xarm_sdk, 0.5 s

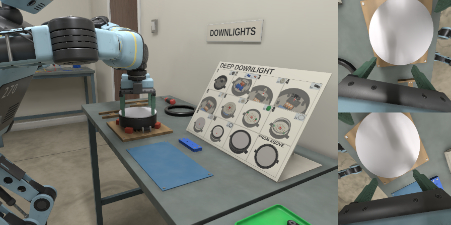R 536 -68 89, 1 0 -100, 100 0 1, 96. L 535 72 90, 1 0 -100, -100 1 -1, 96. Base. Camera 512 -928 335, 15 95 -28, 99 -16 1
right.set_servo_cartesian([535.7, -67.6, 89.1, 179.6, 0.0, 90.3])
right.set_gripper_position(742)
left.set_servo_cartesian([535.0, 72.3, 89.8, -179.4, 0.2, -90.3])
left.set_gripper_position(739)
base.move(0.0, 0.0, 0.0)

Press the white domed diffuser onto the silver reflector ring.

right.set_servo_cartesian([535.7, -67.5, 81.9, 179.6, -0.1, 90.2])
left.set_servo_cartesian([535.1, 72.5, 82.2, -179.5, 0.3, -90.3])
base.move(0.1, 0.0, 0.0)
